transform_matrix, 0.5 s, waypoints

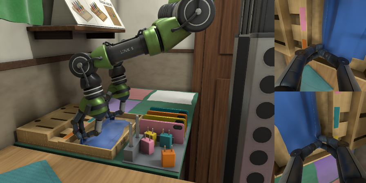R 455 77 39, 37 -7 -92, 91 -17 38, 0, tips 0 -4 141, 12 5 145, -12 5 145. L 490 271 38, 38 -7 -92, -91 17 -39, 0, tips 0 2 141, 12 -2 147, -12 -8 143. Base. Camera 224 878 350, 14 -96 -25, -99 -14 -1
right matrix: 0.186 0.909 0.373 0.455 0.982 -0.172 -0.071 0.077 -0.001 0.380 -0.925 0.039; gripper: 0.000; thumb: 0.000 -0.004 0.141; index: 0.012 0.005 0.145; middle: -0.012 0.005 0.145
left matrix: -0.185 -0.907 0.378 0.490 -0.983 0.170 -0.073 0.271 0.002 -0.385 -0.923 0.038; gripper: 0.000; thumb: 0.000 0.002 0.141; index: 0.012 -0.002 0.147; middle: -0.012 -0.008 0.143
base: 0.000 0.000 0.000

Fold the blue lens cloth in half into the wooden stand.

right matrix: 0.186 0.910 0.369 0.465 0.983 -0.172 -0.072 0.074 -0.002 0.376 -0.927 0.029; thumb: 0.000 0.012 0.133; index: 0.012 -0.011 0.137; middle: -0.012 -0.011 0.136
left matrix: -0.185 -0.910 0.370 0.499 -0.983 0.171 -0.072 0.269 0.002 -0.377 -0.926 0.029; thumb: 0.000 -0.015 0.131; index: 0.012 0.020 0.135; middle: -0.012 0.002 0.139
base: 0.000 0.000 0.001
